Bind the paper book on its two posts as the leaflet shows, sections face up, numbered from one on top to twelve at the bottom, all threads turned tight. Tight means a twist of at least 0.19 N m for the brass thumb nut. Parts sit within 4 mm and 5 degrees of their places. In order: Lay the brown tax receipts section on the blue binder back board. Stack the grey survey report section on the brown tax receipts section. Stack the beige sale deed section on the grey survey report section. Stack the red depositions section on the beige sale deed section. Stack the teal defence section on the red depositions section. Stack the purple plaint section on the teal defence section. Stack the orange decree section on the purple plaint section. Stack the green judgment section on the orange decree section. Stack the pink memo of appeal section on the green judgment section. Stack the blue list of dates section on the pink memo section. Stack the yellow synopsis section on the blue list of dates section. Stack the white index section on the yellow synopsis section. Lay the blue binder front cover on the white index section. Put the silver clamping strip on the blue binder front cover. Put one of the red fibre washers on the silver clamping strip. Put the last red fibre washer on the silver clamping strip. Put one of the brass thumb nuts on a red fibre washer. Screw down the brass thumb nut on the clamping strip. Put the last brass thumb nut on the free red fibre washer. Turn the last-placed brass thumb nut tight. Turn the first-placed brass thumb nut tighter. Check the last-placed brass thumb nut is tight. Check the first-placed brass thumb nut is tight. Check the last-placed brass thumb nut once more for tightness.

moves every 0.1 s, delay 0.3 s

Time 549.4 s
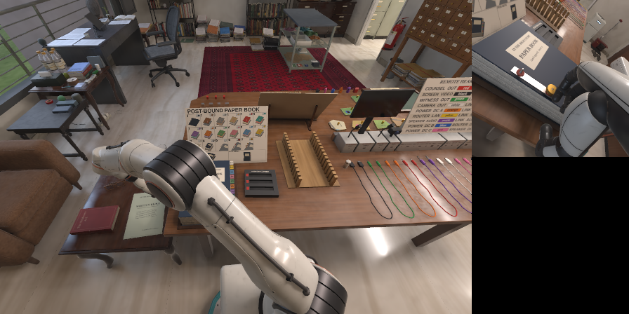C547 R434681364501600500600499503030t523531657i523603658m509562605r486557594l470555585e477571306

R522502482i498506502
R509500474i498507502
R495500472i498504501
R483499484i499501500
R478500494i499499500
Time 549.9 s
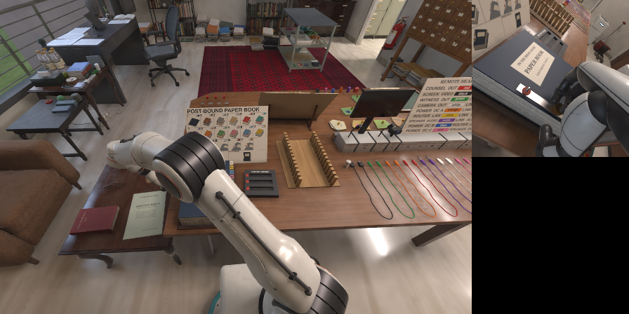C547 R443681369500600500600500506029t523531657i524601657m509562605r486557594l470555585e482566307

R477500507
R481500518i500497499
R497500526i500496499
R514501525
R524502515
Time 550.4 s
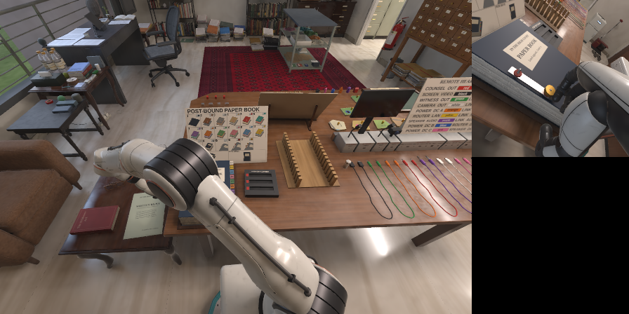C547 R435681362501600500600499504031t523531657i522606659m509562605r486557594l470555585e478569305

R527502503
R524501490i498504502
R517499481
R505499476i499502501
R493499478i499500499
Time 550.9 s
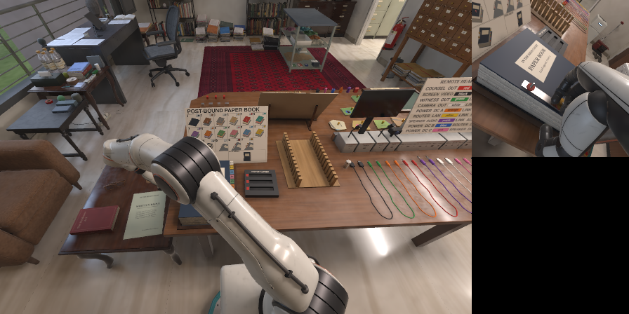C547 R440681371501600500600499505028t523531657i523600658m509562605r486557594l470555585e480570309

R484499485
R478499494i500497499
R477499507i500497499
R480500518i500496499
R497501524
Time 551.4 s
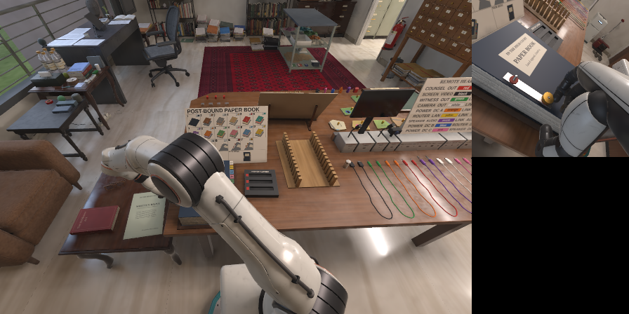C547 R440681362500600500600500505031t523531657i522605659m509562605r486557594l470555585e481565304

R514502524
R525502516
R528502504i498504502
R524500490i498505502
R518500481i498505501
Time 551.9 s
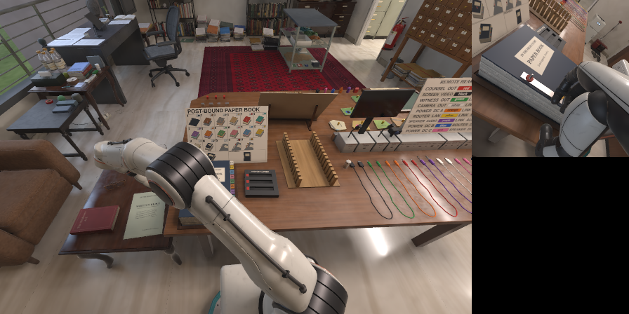C547 R435681370501600500600499504027t523531657i524598657m509562605r486557594l470555585e477573309

R504499477
R493499478
R484499485
R478499494i499498500
R477499507i499497500
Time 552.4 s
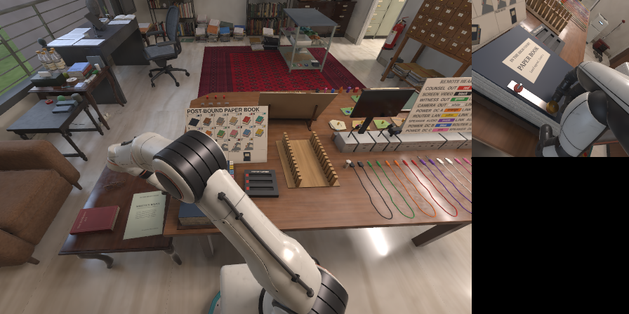C547 R443681365500600500600500505031t523531657i522605659m509562605r486557594l470555585e483565306

R481499518i500496499
R497500526i500495499
R514503527
R524503517
R528503504i499504501
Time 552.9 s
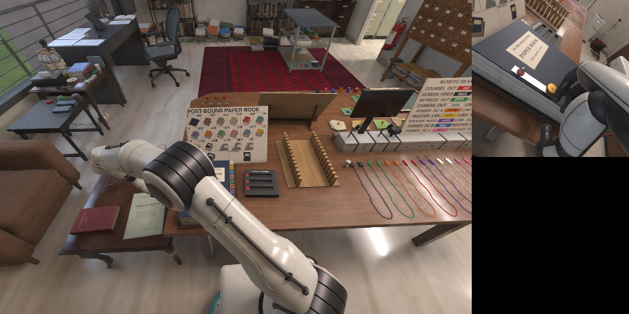C547 R433680365501600500600499503030t523531657i523603658m509562605r486557594l470555585e477572306

R526501490i498505502
R520499483i498505501
R511498486
R505498495i499501500
Ri500499500
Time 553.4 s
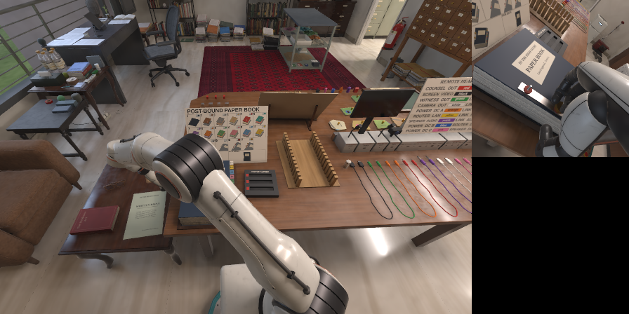C547 R443682370500600500600500505029t523531657i523601658m509562605r486557594l470555585e482568308

hold
hold
hold
R501495499
R501491499
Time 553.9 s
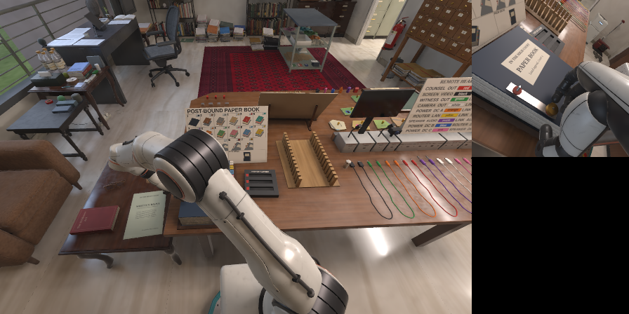C547 R445681367500600500600500505030t523531657i523603658m509562605r486557594l470555585e483565306

R501487499
R503484500t500501499
R515480502500499500500t500502499i500497499m500500499r500501499l500500499
R530477503500496500500t501502498i501498498m500500501r500501500l500501500
R544475505500489500500t500501500i500498499m499500500
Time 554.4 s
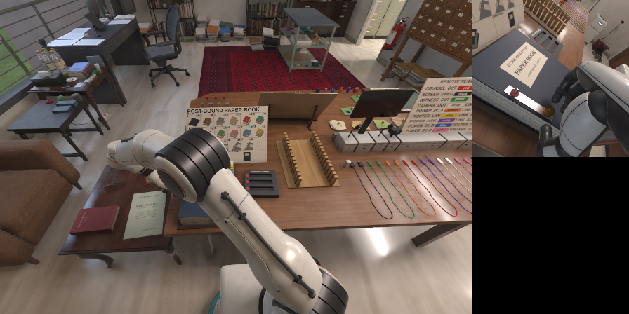C547 R445677367500600500600500505030t523531657i523603658m509562605r486557594l470555585e484563306

R552475507500482500500t500504499i500497499m500500497r500500497l500501497
R556478507500479500500t499499501i500499499m500500501r500499500l500499500
R558481507501478499500t500501499i500497498m501500500r500500499l501499500
R559484507501478499500t501501500i500499500m500500502r500500502l501499502
R559485508501478499500t501503499i500498500
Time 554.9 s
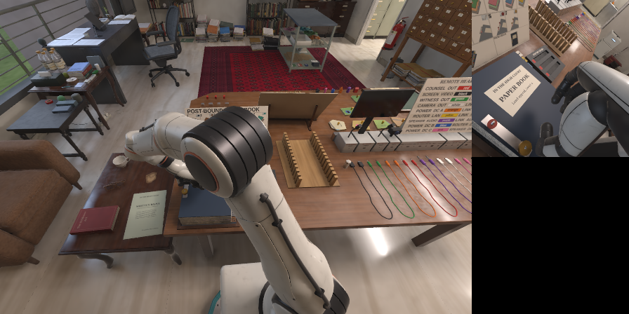C547 R466665370499600500597501525024t523535655i523599657m509562603r486557592l470556583e499549299

R559486508501478498500t501503499m499500500r499500500l500501500
R559486508501479498500t500502500i500498500r499500500l500501500
R559487508501479499500t500501500
R559487508501478499500t500504499i500496499m501500497r500500497l500500497
R557486508502479499500t500500499i500499500m501500501r501500500l500499500
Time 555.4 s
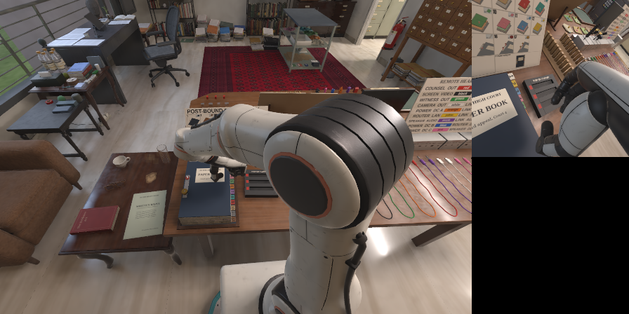C547 R497657374499600499578501563021t524537654i524597656m508562605r486557593l470556584e524535283

R556486507502480499500t500500501r500500501
R549487506502486499500
R539488506502493499500
R526491505501497498500
R516495503
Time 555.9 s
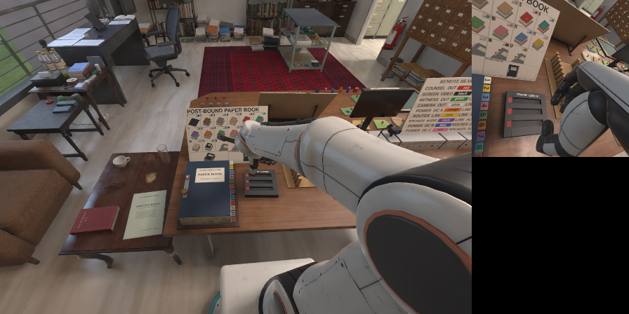C547 R527651378499600499547502588019t524538654i524595656m509562605r486557593l469555584e538532263

R507497501
hold
hold
hold
hold
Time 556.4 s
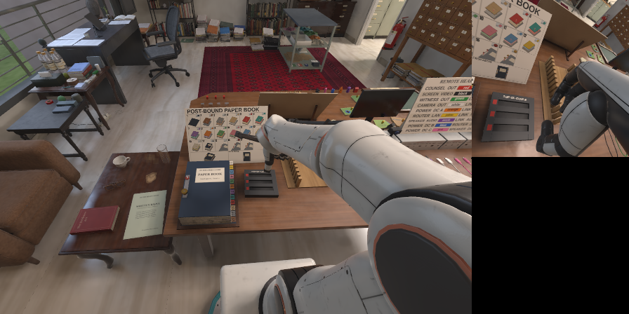C547 R537647380500600500543500590019t524538655i524595656m509562606r486557594l469555585e539532259

hold
R500501500
hold
hold
hold
B500500499
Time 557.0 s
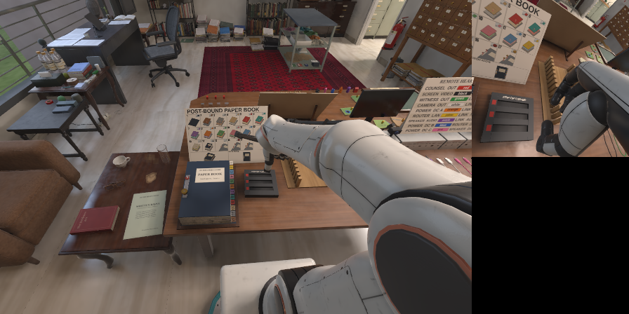C547 R537648380500600500543500590019t524538655i524595656m509562606r486557594l469555585e539532259

B501498494
B502495488
B504493482
B505491475
B505488469
B506486463
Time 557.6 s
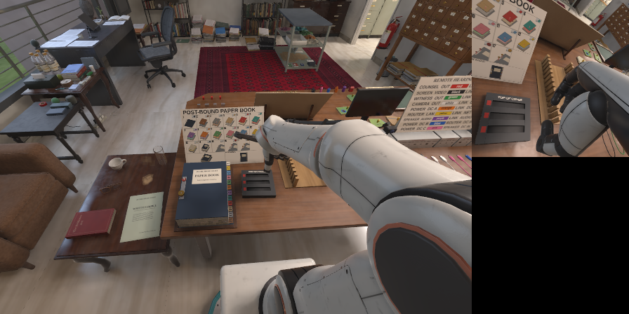C547 R537648380501600500543500590019t524538655i524595656m509562606r486557594l469555585e538532259

B508484456
B509482451
B509479446
B509477441
B510476437
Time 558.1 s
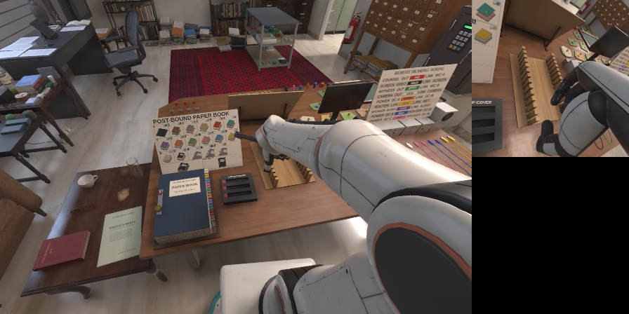C547 R538648380501600500543500590019t524538655i524595656m509562606r486557594l469555585e538532259

B511474432
B512473428
B512471424
B512470422
B513470421
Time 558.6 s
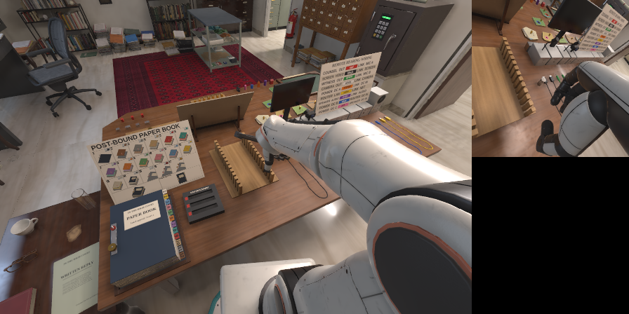C547 R538648380500600500543500590019t524538655i524595656m509562606r486557594l469555585e537532258

B513469419
B513468416
B513468417
B513468415
B513468417
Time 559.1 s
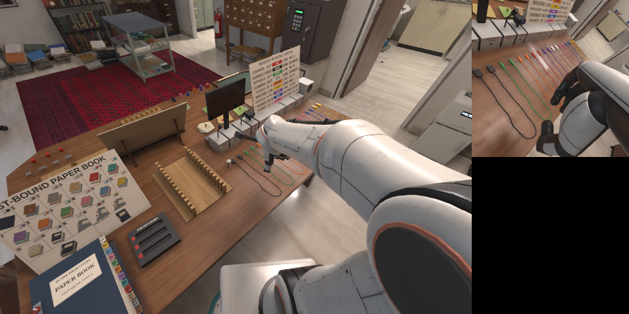C547 R537648380500600500543500590019t524538655i524595656m509562606r486557594l469555585e537532258

B513469417
B513469418
B513470420
B512471424
B512472427
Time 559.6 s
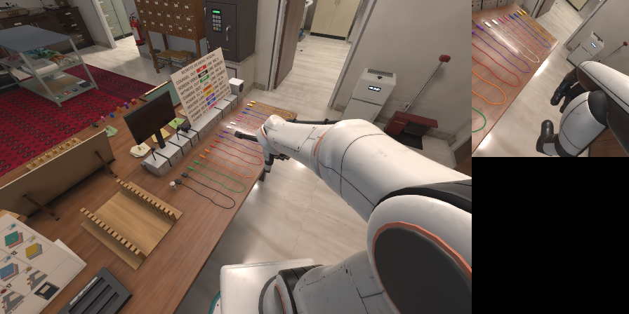C547 R537648380500600500543500590019t524538655i524595656m509562606r486557594l469555585e537532258

B512472428
B511474433
B510477438
B509479442
B509480446
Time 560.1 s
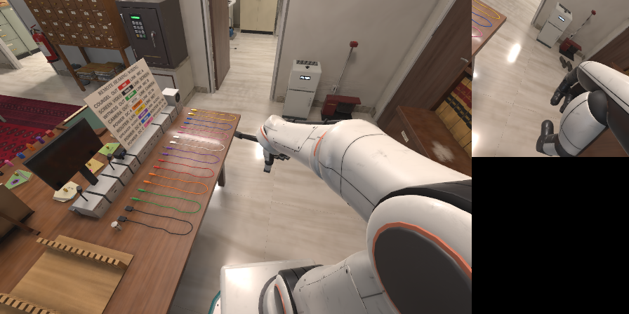C547 R537648380500600500543500590019t524538655i524595656m509562606r486557594l469555585e537532258

B508482453
B507484458
B506486463
B505489470
B504491477
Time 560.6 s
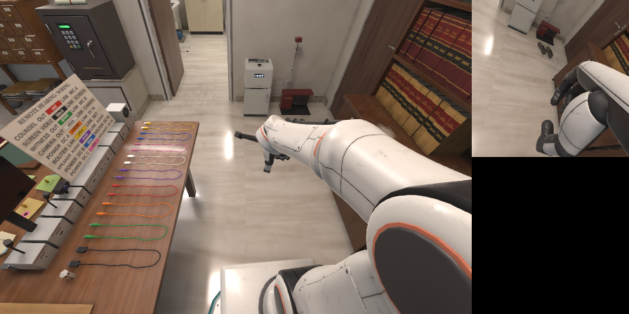C547 R537648380500600500543500590019t524538655i524595656m509562606r486557594l469555585e538532259

B503494483
B502496489
hold
R500499499500500500500 B503500500
B507500500
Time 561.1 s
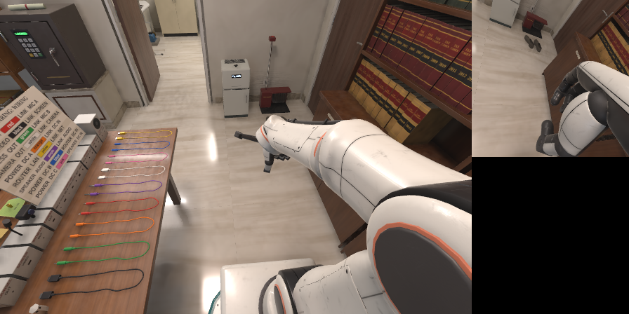C547 R537648380500600500543500590019t524538655i524595656m509562606r486557594l469555585e538532259

B511500500
B516500500
B520500500
B525501500
B530501500
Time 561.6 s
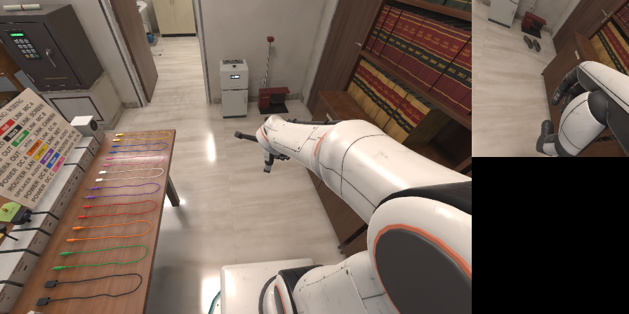C547 R537648380500600500543500590019t524538655i524595656m509562606r486557594l469555585e539532258

B533501500
B537500500
B541500500
B546501500
B549501500
